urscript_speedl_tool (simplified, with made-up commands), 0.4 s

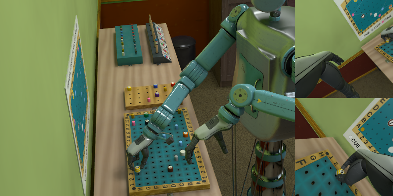R -112 1130 1392, -6 100 -2, -94 -6 -34, 8, tips 15 31 124, 15 63 125, 6 44 64. L 126 861 1104, 0 100 0, 97 0 25, 96, tips 15 12 123, 21 -106 124, 4 -106 125. Base. Camera 1189, -3 51 86, 100 6 0

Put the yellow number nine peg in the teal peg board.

right: speedl(in_tool([-0.001, -0.001, 0.004, 0.00, 0.00, 0.00]), a=5)
right: rq_move(255)
right: set_thumb([0.000, 0.000, 0.000])
right: set_index([0.000, 0.000, 0.000])
right: set_middle([0.000, 0.000, 0.000])
left: speedl(in_tool([0.000, 0.000, 0.000, 0.00, 0.00, 0.00]), a=5)
left: rq_move(0)
left: set_thumb([0.000, 0.000, 0.000])
left: set_index([0.000, 0.000, 0.000])
left: set_middle([0.000, 0.000, 0.000])
set_base([0.000, 0.000, 0.000])
